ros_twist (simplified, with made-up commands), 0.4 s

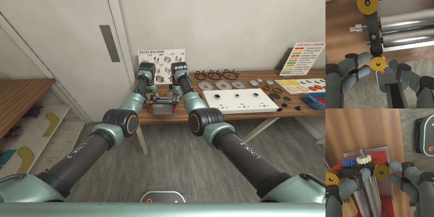R 667 -83 132, 0 0 -100, -99 10 0, 28, tips 0 -23 145, 12 22 147, -12 21 146. L 665 79 132, 0 0 -100, -19 -98 0, 27, tips 0 23 146, 12 -22 146, -12 -22 147. Base. Head 0 49. Camera 134 0 671, 65 0 -76, 0 -100 0

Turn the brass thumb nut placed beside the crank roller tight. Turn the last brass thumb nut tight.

right_twist: {linear: {x: 0.000, y: -0.001, z: -0.001}, angular: {x: 0.00, y: 0.00, z: 0.11}}
right_gripper: {position: 0.028}
right_thumb: {thumb_x: 0.000, thumb_y: 0.000, thumb_z: 0.000}
right_index: {index_x: 0.000, index_y: 0.000, index_z: 0.000}
right_middle: {middle_x: 0.000, middle_y: 0.000, middle_z: 0.000}
left_twist: {linear: {x: 0.005, y: 0.000, z: 0.001}, angular: {x: 0.01, y: 0.00, z: 2.09}}
left_gripper: {position: 0.027}
left_thumb: {thumb_x: 0.000, thumb_y: 0.000, thumb_z: 0.000}
left_index: {index_x: 0.000, index_y: 0.000, index_z: 0.000}
left_middle: {middle_x: 0.000, middle_y: 0.000, middle_z: 0.000}
cmd_vel: {linear: {x: 0.000, y: 0.000}, angular: {z: 0.000}}
head: {pan: 0.00, tilt: 0.00}
